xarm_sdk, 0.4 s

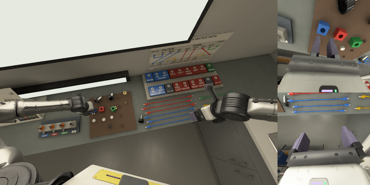R 370 -269 332, 7 5 -100, 52 -85 -1, 94. L 291 380 94, 0 0 -100, 53 -85 0, 23. Base. Head 12 69. Camera 215 12 837, 36 8 -93, 21 -98 0
right.set_servo_cartesian([370.2, -268.5, 331.5, -179.4, -4.8, 31.4])
right.set_gripper_position(850)
left.set_servo_cartesian([291.3, 380.1, 93.8, -179.9, 0.2, 31.8])
left.set_gripper_position(207)
base.move(0.0, 0.0, 0.0)
head.move(12.1, 68.7)

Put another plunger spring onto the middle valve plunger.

right.set_servo_cartesian([369.9, -268.7, 331.4, -179.3, -4.8, 31.4])
left.set_servo_cartesian([352.3, 276.2, 82.7, -179.8, 0.1, 35.8])
